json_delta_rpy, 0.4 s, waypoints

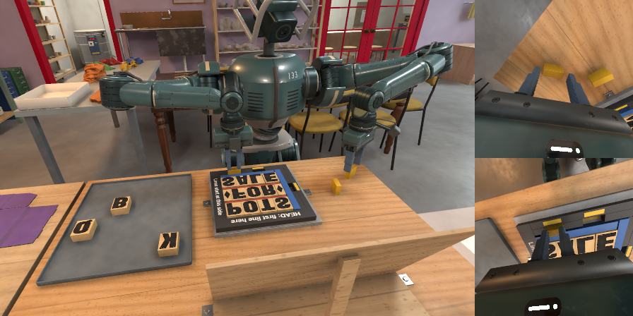R 285 -161 56, 0 0 -100, -2 100 0, 20. L 326 208 47, 0 0 -100, 57 -82 0, 52. Base. Camera 978 -230 482, -86 10 -50, 13 99 -2

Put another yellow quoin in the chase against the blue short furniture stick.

{"right": {"position": {"x": 1.6, "y": 0.2, "z": -15.0}, "rotation": {"roll": -0.1, "pitch": 0.3, "yaw": -0.1}}, "left": {"position": {"x": 1.2, "y": 0.1, "z": -10.3}, "rotation": {"roll": 0.0, "pitch": 0.0, "yaw": -0.4}}}
